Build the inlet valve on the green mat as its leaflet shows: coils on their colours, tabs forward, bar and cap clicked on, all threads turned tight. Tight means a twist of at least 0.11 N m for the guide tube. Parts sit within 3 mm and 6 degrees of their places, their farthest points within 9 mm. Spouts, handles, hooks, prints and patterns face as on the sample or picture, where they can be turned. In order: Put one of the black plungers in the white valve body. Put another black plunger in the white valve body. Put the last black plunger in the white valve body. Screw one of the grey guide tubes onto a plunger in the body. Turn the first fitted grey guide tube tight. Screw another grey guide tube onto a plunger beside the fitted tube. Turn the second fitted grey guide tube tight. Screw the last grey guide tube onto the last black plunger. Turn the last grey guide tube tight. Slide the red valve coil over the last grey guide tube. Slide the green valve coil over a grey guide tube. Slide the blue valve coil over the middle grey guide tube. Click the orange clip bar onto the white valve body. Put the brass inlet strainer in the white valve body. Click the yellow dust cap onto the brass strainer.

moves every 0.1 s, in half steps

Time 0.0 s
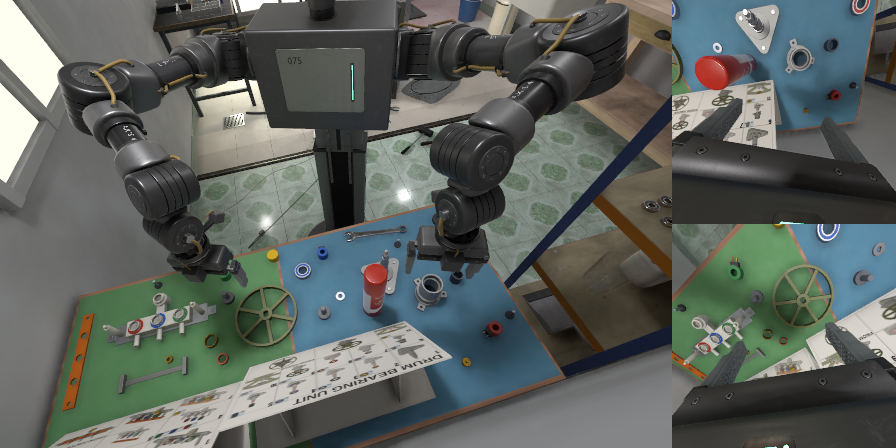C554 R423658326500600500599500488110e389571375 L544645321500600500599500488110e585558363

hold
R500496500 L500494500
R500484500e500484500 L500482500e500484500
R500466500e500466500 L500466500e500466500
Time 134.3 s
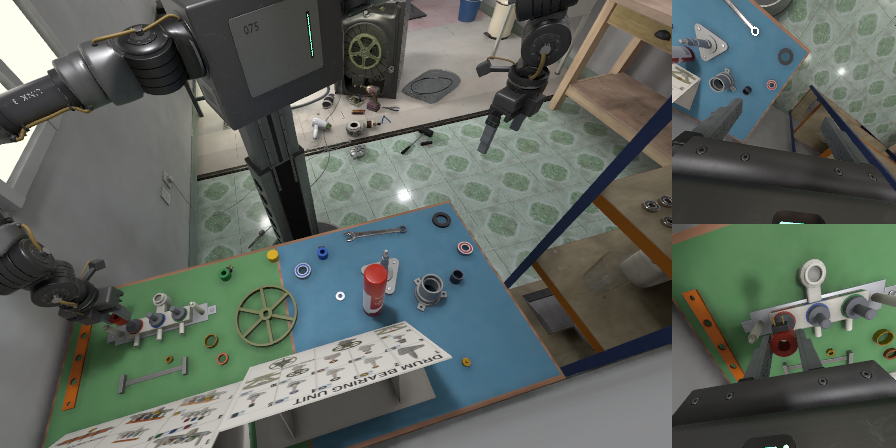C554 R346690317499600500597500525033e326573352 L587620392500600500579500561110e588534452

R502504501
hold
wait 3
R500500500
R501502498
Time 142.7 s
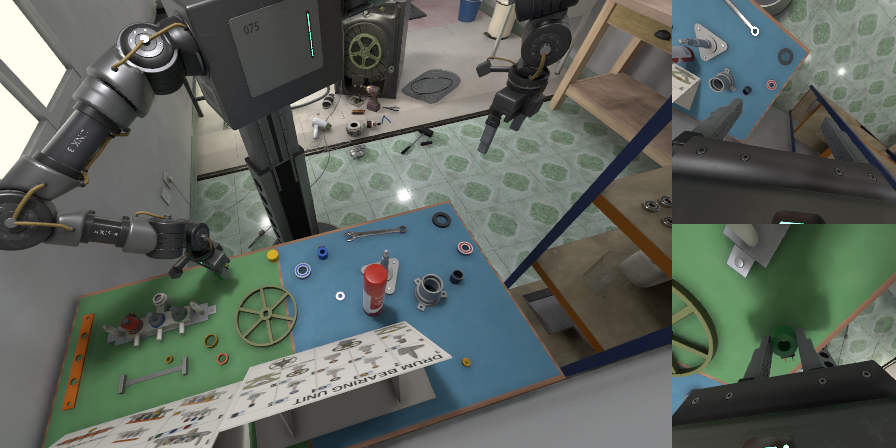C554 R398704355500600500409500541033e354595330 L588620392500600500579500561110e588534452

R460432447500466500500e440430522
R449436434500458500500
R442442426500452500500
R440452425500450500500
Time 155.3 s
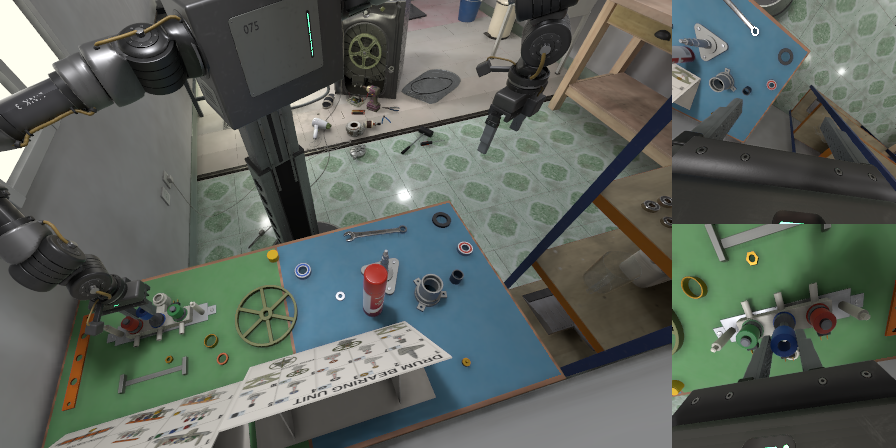C554 R361691321500600500403500475033e330574347 L587620392500600500579500561110e588534451

R500510500
R497512501
R500512500
R500510500
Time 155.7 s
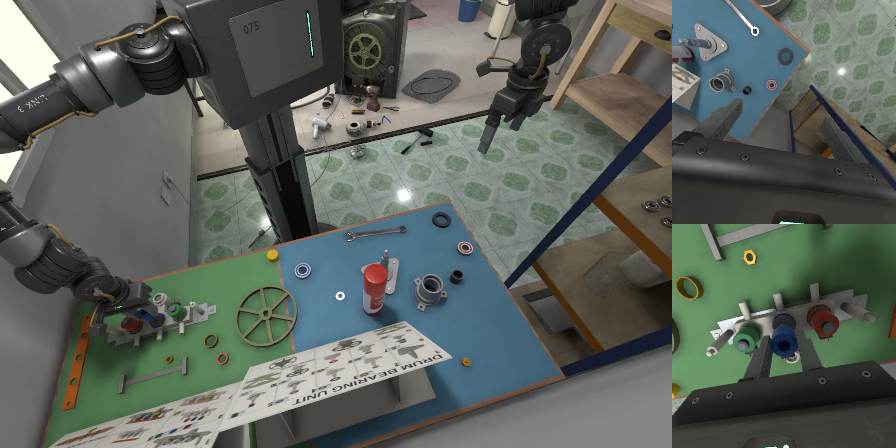C554 R361694321500600500403500475033e331575346 L587620392500600500579500561110e588534452

R500510500
R502510501
R502512501
R500512500
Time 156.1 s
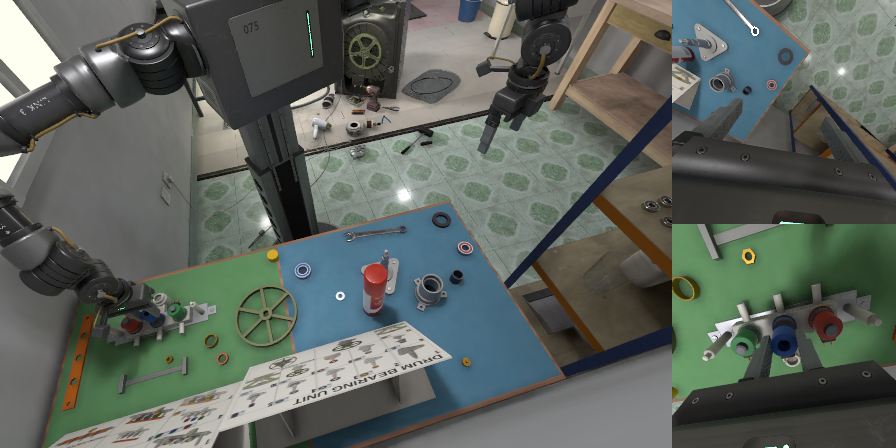C554 R361696321500600500403500475033e332576344 L587620392500600500579500561110e588534452

R500510500
R499510502
R499510502
R500510500
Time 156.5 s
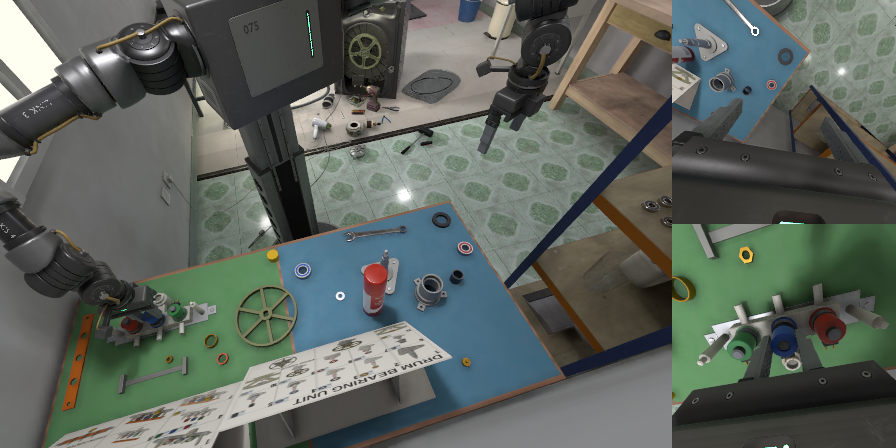C554 R361698321500600500403500475033e334577343 L587620392500600500579500561110e588534452

R500510500
R500512500
R500510500
R502504501
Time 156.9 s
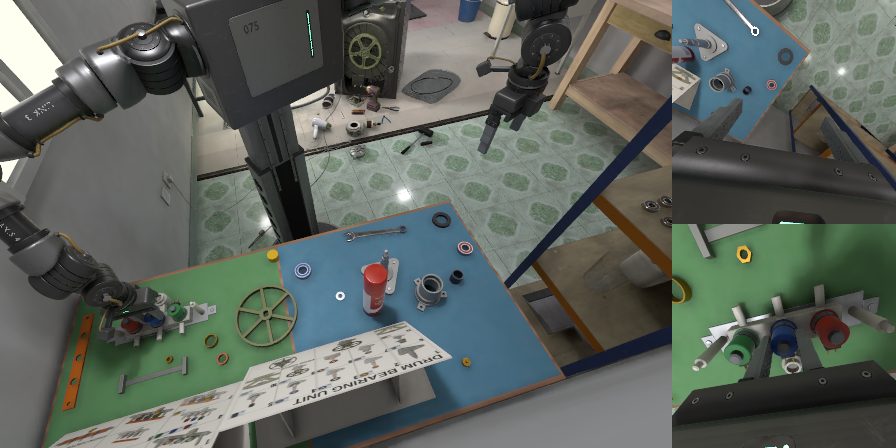C554 R361700321500600500403500475033e335578342 L588620392500600500579500561110e588534452

hold
hold
hold
R500500500
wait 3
R500500500500500500510
R500500500500500500508
hold
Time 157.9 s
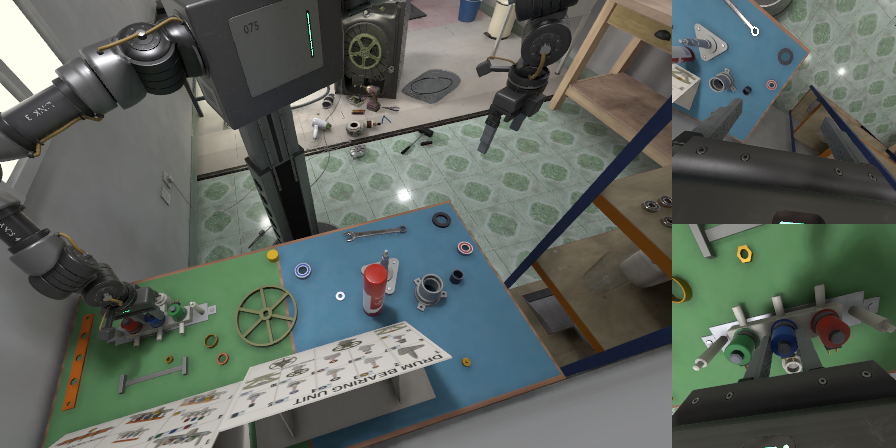C554 R361700321500600500403500475034e335578342 L587620392500600500579500561110e588534452

hold
R500498500
R499490502
R499478502
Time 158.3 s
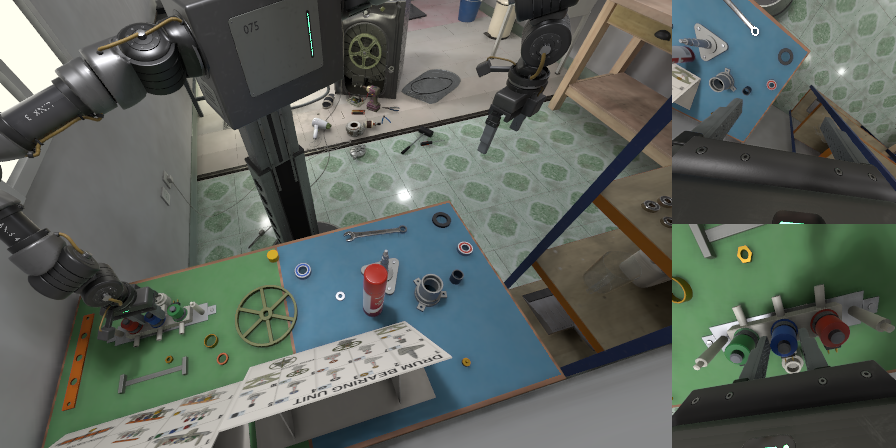C554 R361700321500600500403500475041e334578342 L587620392500600500579500561110e588534452

R500460500
R500444500500502500506
R497436501
R487438495500500500500
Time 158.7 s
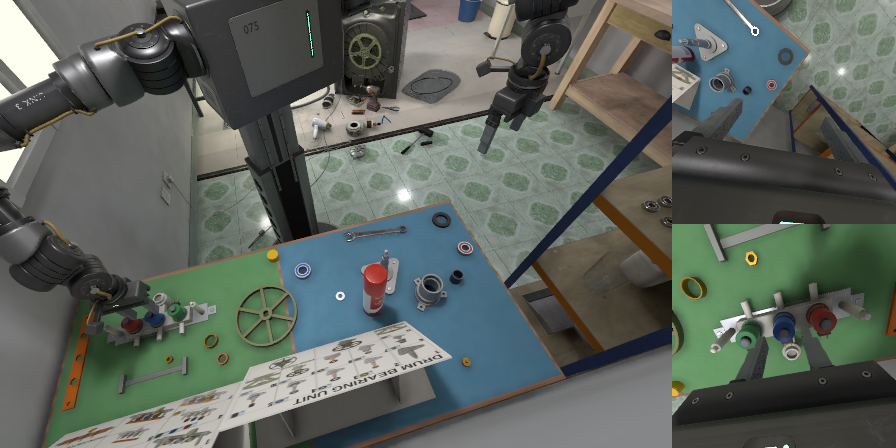C554 R361689321500600500403500476047e329574348 L587620392500600500579500561110e588534451

R461452484
R436470472
R410490461
R396506453
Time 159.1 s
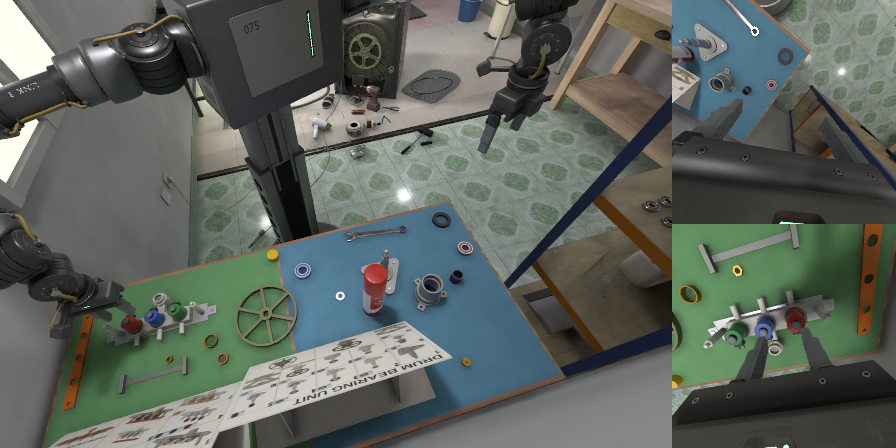C554 R349682316500600500403500475047e325570354 L588620392500600500579500561110e588534452

R386518450
R386526450500498500500
R386536450
R393544454
